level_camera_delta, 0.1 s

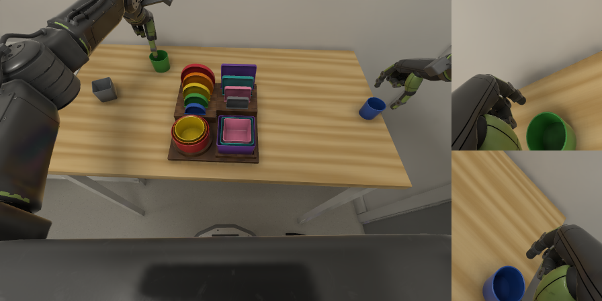R 465 416 418, -1 100 0, -18 -1 98, 47, tips 15 4 125, 15 89 125, 6 43 74, -10 40 66, -21 39 60. L -247 413 650, 0 100 1, 19 1 -98, 56, tips 15 2 125, 15 -96 126, 6 -44 75, -10 -40 66, -22 -39 60. Base. Head -1 61. Camera 508, 0 87 49, 100 0 0

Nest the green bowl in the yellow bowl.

R500500500500500500501t500500500i500500500m500500500r500500500l500500500 L500510501500500500499t500500500i500500500m500500499r500500499l500500499 B500500500 E501500
